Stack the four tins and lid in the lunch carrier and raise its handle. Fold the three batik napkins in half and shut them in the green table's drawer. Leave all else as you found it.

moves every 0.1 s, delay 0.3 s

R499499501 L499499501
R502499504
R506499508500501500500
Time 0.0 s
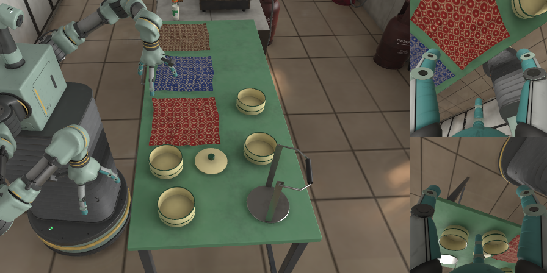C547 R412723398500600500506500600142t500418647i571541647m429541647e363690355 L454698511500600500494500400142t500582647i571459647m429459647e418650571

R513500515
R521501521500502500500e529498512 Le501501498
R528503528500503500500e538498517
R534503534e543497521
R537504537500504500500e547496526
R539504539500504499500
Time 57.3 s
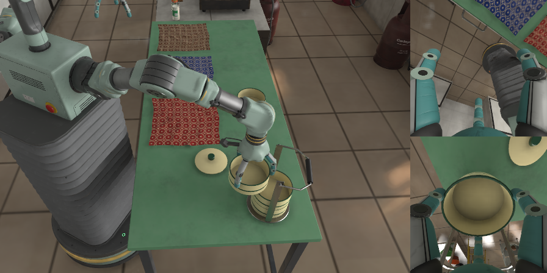C547 R543709409500600500560500580126t500428648i561534648m439535647e477621413 L399674603500600500590500457142t500582647i571459647m429459647e330625593

R522499497
R523499497
R523500497
R523500497
R522500497
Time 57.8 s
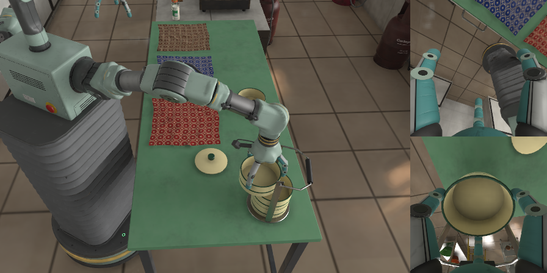C547 R552710408500600500560500580126t500428648i561534648m439535647e485628416 L399674603500600500590500457142t500582647i571459647m429459647e330625593

R520499496
R516499497
R512499497
R507499498
hold
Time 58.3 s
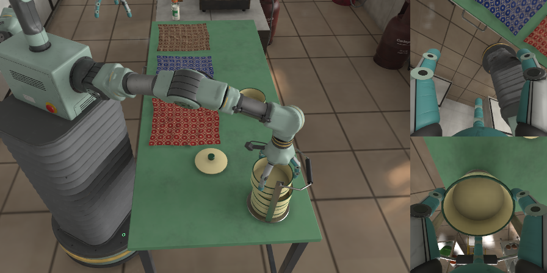C547 R561710407500600500560500580126t500428648i561534648m439535647e492637421 L399674603500600500590500457142t500582647i571459647m429459647e330625593

Rt500516502i476485502
hold
hold
R497498500
R497500500
R497502500
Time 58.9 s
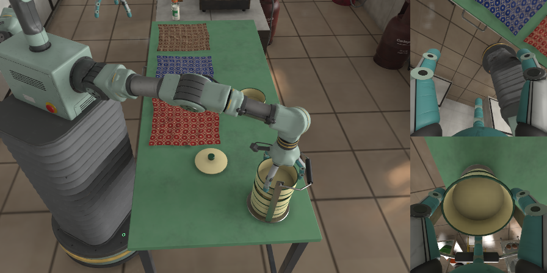C547 R563711407500600500560500580126t500427647i562534648m439534647e494641423 L399674603500600500590500457142t500582647i571459647m429459647e330625593

R497503500
R497504500
R497504500
R497504500
R498504500
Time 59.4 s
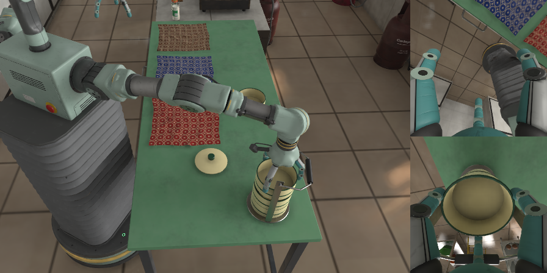C547 R563712407500600500560500580126t500427647i562534648m439534647e494641422 L399674603500600500590500457142t500582647i571459647m429459647e330625593

R498504500
R498504500
R498504499
R498505499i475487502m524484501
R498498500
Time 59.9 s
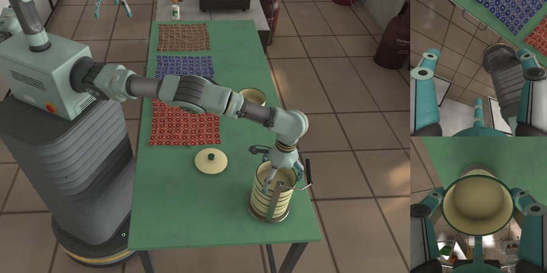C547 R563714407500600500560500580126t500427647i562533648m439534647e494642422 L399674603500600500590500457142t500582647i571459647m429459647e330625593

hold
R499498500
hold
hold
hold
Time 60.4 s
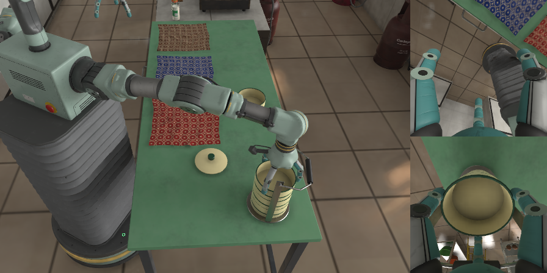C547 R562714407500600500560500580126t500427647i561534648m439534647e495642422 L399674603500600500590500457142t500582647i571459647m429459647e330625593

Rt500511502i484491502m516490502
Rt500503501i496498501m504498501
Rt500499500i501501500m499501500
Rt500498500i502501500m498501500
Rt500497500i503502500m497501500
Rt500495500i504503500m495503500
Rt500495500i505504500m495504500
Rm496503500
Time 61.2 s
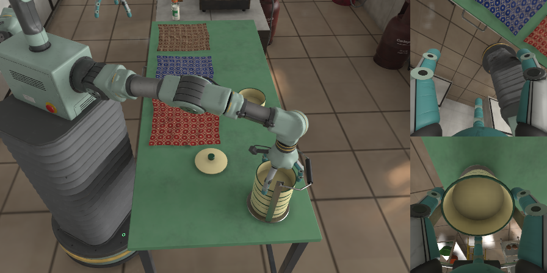C547 R562714407500600500560500580136t500422647i566536647m434536647e494642422 L399674603500600500590500457142t500582647i571459647m429459647e330625593

Rt500499500m498502500
Ri501501500
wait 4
R498499500
hold
hold
hold
R498499499e501506498
Re500509494
Re499512491
Re499513491
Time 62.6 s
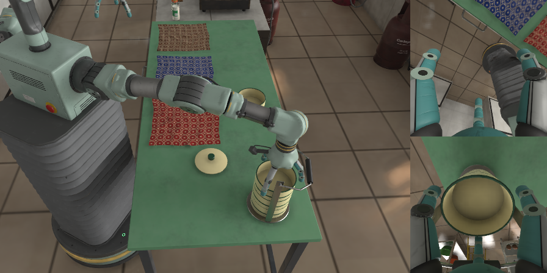C547 R563714407500600500560500580142t500419647i570540647m430540647e494642422 L399674603500600500590500457142t500582647i571459647m429459647e330625593

Re499514491
hold
R498498500e499512493
Re500512494
R497497500
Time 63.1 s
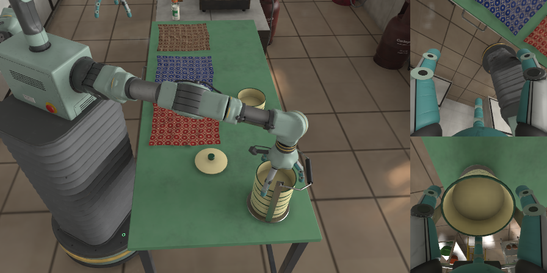C547 R563715407500600500560500580142t500419647i570540647m430540647e493646418 L399674603500600500590500457142t500582647i571459647m429459647e330625593

R496494499
R495490499501501501500
R495485499
R496482500
R497481500500500500500
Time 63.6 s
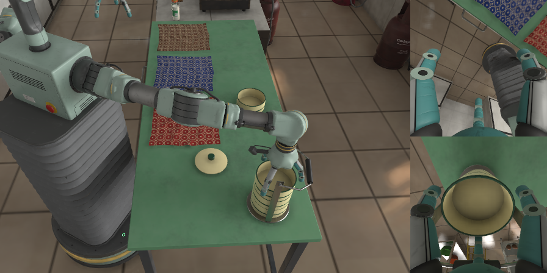C547 R562714407500600500560500580142t500419647i570540647m430540647e492648415 L399674603500600500590500457142t500582647i571459647m429459647e330625593

R498483500
R497486499
R492489500
R486490501
R475489503
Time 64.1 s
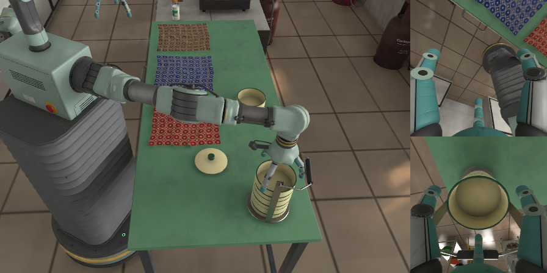C547 R562707407499600500561500580142t500419647i570540647m430540647e492645416 L399674603500600500590500457142t500582647i571459647m429459647e330625593

R464488504e467478469
R452490505
R444493506
R439496507
R438498509
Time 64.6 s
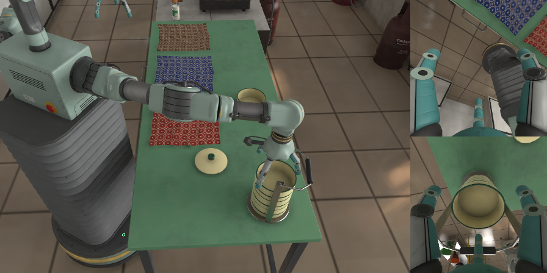C547 R552704408500600500561500580142t500419647i570540647m430540647e482637407 L399674603500600500590500457142t500582647i571459647m429459647e330625593

R444501517500498500500
R453503527500496500500e471493484
R471506540500493501500
R489509550501490501500
R504511556501489501500
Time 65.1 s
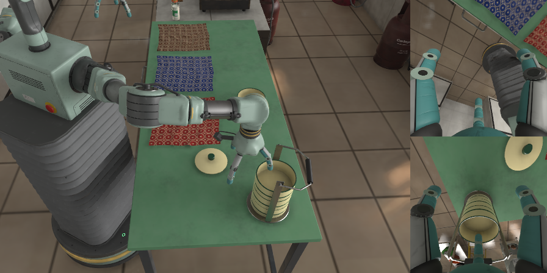C547 R531703412500600500560500580142t500419647i570540647m430540647e463629394 L399674603500600500590500457142t500582647i571459647m429459647e330625593

R510512558501488500500
R512512558500488500500
R511512558500488500500e537515523
R511512558500489500500e538518525
R511512558501489500500
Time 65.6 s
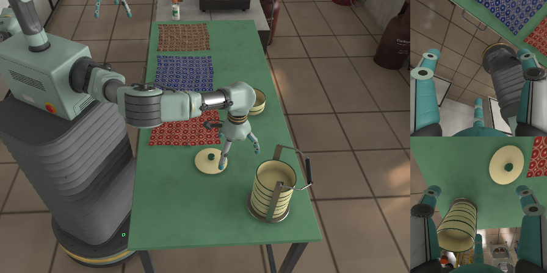C547 R529708432500600500549500587142t500419647i570540647m430540647e470631399 L399674603500600500590500457142t500582647i571459647m429459647e330625593

R512511558501489500500
R513511558501489499500
R513511557500490499500
R514512557500490499500
R514512557500491500500
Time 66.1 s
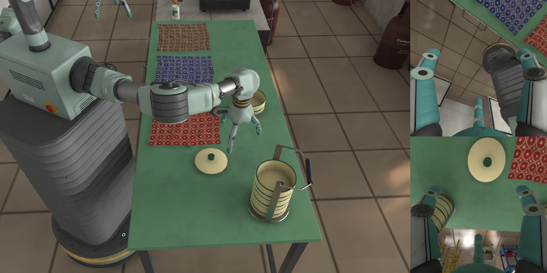C547 R534713456499600500534500594142t500419647i570540647m430540647e485639410 L399674603500600500590500457142t500582647i571459647m429459647e330625593

R515512557501491500500
R515511557501491500500e532562541
R515511556501491499500
R515512556501491500500
R515512556500491500500
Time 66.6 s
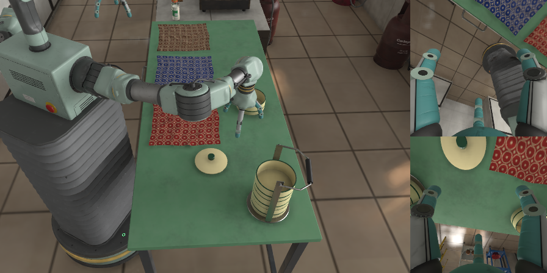C547 R541718481499600500520500598142t500419647i570540647m430540647e498653425 L399674603500600500590500457142t500582647i571459647m429459647e330625593

R514512557500492500500e515549566
R514510559500491499500e512524566
R514509558500491499500e510507565
R515509557500491499500e507500566
R515509557500491499500e504495568
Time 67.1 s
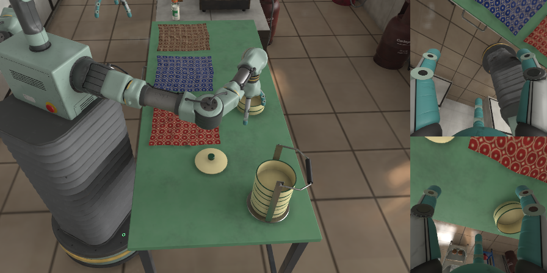C547 R546724502498600501509499600142t500419647i570540647m430540647e506678448 L399674603500600500590500457142t500582647i571459647m429459647e330625593

R515509556500491498500e501492570
R515509553500491498500e496490569
R513508547500492499500e492490569
R510506538501494499500e491491560
R507503528501496499500
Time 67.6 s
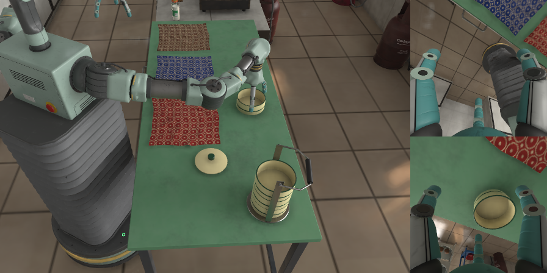C547 R553728525499600500496500600142t500419647i570540647m430540647e508676474 L399674603500600500590500457142t500582647i571459647m429459647e330625593

R503501516
R501500507500499499500
hold
hold
hold
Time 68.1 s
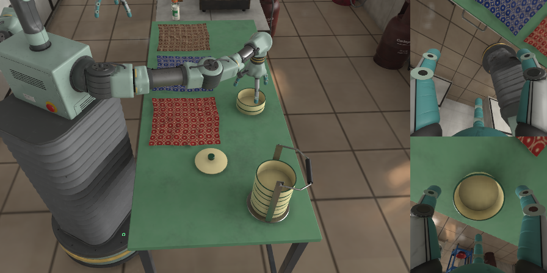C547 R557731539499600500489499599142t500419647i570540647m430540647e505674491 L399674604500600500590500457142t500582647i571459647m429459647e330625593

R497498499
hold
hold
hold
hold
R498501499
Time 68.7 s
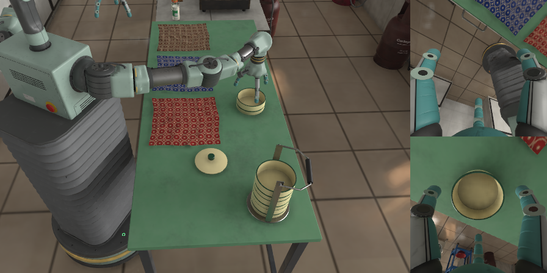C547 R557731539500600500489500599142t500419647i570540647m430540647e505674491 L399674603500600500590500457142t500582647i571459647m429459647e330625593

R498504499
R497509499
R497514499
R497518498
R497521498
R497521498
R497520498
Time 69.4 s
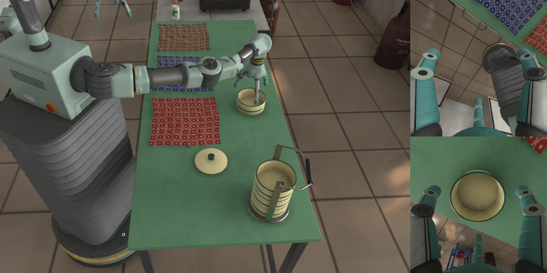C547 R557735539500600500488500599142t500419647i570540647m430540647e504676491 L399674603500600500590500457142t500582647i571459647m429459647e330625593

R497515498
R497511498
hold
hold
hold
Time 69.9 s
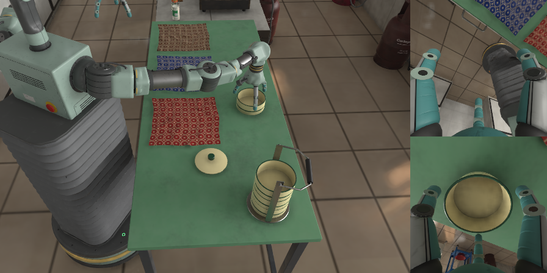C547 R557744539500600500489500599142t500419647i570540647m430540647e504680492 L399674603500600500590500457142t500582647i571459647m429459647e330625593

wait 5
Rt500508500i494497500m507496500
Rt500512500i491495500m510495500
Rt500511499i491495499m509495499
Rt500508499i492496499
Rt500501502i494497502m507495503
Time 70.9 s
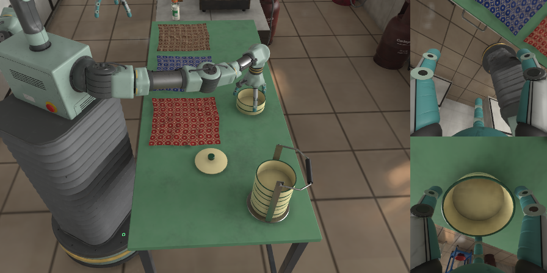C547 R557744539500600500489500599132t500426647i564537648m436537647e504681492 L399674603500600500590500457142t500582647i571459647m429459647e330625593

Rt500509504i485491504m518489504
R497497498t500516504i476486504m527484504
Rm525486502
Rt500517502
hold
